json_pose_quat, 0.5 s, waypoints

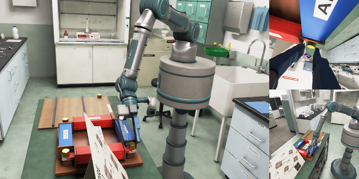R 234 672 981, -29 71 -64, -92 -38 0, 30. Base. Camera 172 1477 1492, 9 -93 -35, -99 -12 6
{"arm": {"position": [0.234, 0.672, 0.981], "rotation": [0.233, -0.753, 0.505, 0.351], "gripper": 0.030}, "base": [0.000, 0.000, 0.000]}

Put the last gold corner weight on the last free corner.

{"arm": {"position": [0.240, 0.635, 1.004], "rotation": [0.233, -0.754, 0.505, 0.350]}}
